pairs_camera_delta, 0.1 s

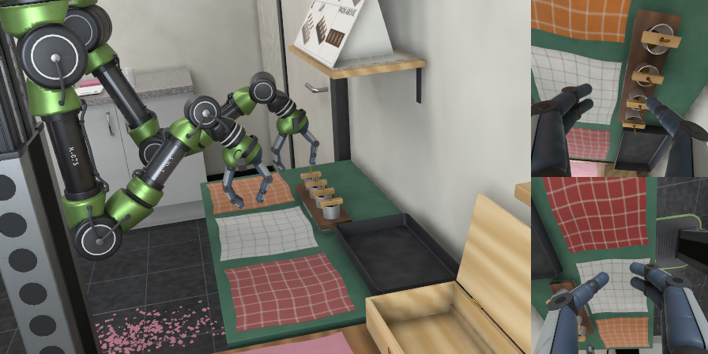R -38 49 1289, 14 91 38, -98 18 -7, 29, tips 0 -24 146, 12 22 147, -12 22 147. L 88 -41 1562, 12 95 28, 97 -17 17, 74, tips 0 46 145, 12 -46 147, -12 -44 147. Base. Camera 695, -10 -92 -37

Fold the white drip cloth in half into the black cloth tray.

R: position x=+4 y=-3 z=+8 rotation rx=-0.5 ry=+0.0 rz=+0.2 grip=-1 thumb thumb_x=+0 thumb_y=-1 thumb_z=+0 index index_x=+0 index_y=+0 index_z=+0 middle middle_x=+0 middle_y=+0 middle_z=+0 | L: position x=+4 y=+0 z=+9 rotation rx=-0.6 ry=-0.1 rz=+0.3 grip=+1 thumb thumb_x=+0 thumb_y=+0 thumb_z=+0 index index_x=+0 index_y=+0 index_z=+0 middle middle_x=+0 middle_y=+0 middle_z=+0 | base forward=+1 left=+1 turn_left=+0.0
